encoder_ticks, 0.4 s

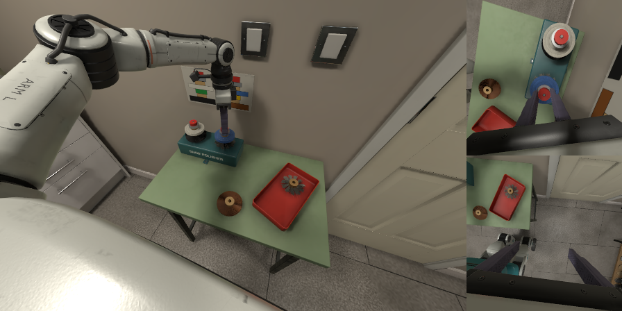R joints 143 67 -105 115 -56 112 -128, 320 -312 373, 0 0 -100, 0 -100 0, 128. L joints 105 28 -118 61 113 -79 145, 595 252 161, 0 0 -100, 88 47 0, 30. Torso joints 338. Base. Head 22 48. Camera 144 30 546, 62 25 -74, 38 -93 0
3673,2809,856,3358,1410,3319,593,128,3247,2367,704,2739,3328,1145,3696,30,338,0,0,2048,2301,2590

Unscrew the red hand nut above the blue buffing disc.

3673,2810,856,3359,1410,3319,594,128,3254,2372,694,2751,3329,1155,3961,0,338,0,0,2048,2300,2589
